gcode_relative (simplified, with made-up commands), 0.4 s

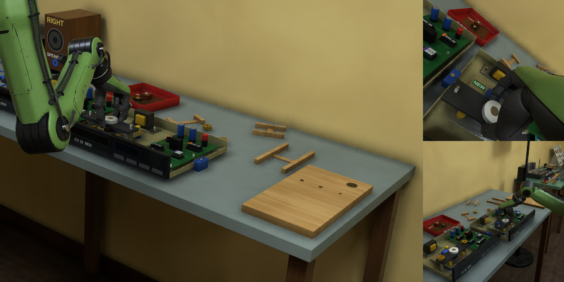R 426 -249 55, -3 -1 -100, 94 -34 -3, 36, tips 16 22 124, 24 73 125, 6 74 125, -10 42 56. Base. Camera -1126 -934 682, 90 24 -37, 29 -95 8

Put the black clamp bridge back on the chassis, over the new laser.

G91 G1 X0.0 Y0.0 Z0.0 A0.0 B0.0 C0.0 S43.5
M100 (thumb) -1.5 -22.9 4.8
M100 (index) 1.0 14.2 2.1
M100 (middle) 0.3 13.6 2.8
